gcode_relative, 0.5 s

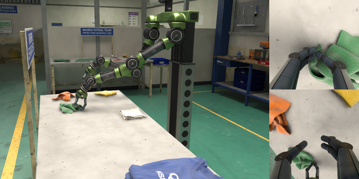R 652 -253 954, 14 1 -99, -96 23 -14, 36, tips 0 -27 146, 12 26 147, -12 26 147. L 766 11 817, 8 -2 -100, 98 -17 8, 0, tips 0 10 145, 12 -3 147, -12 -3 146. Base. Camera 1031 1957 1441, -33 -91 -23, -94 34 1

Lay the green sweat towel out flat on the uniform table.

T1 G91 G1 X0.0 Y0.0 Z0.0 A0.0 B0.0 C0.0 S36.5
T2 G91 G1 X-24.3 Y2.9 Z13.6 A-0.1 B-0.7 C0.5 S0.0
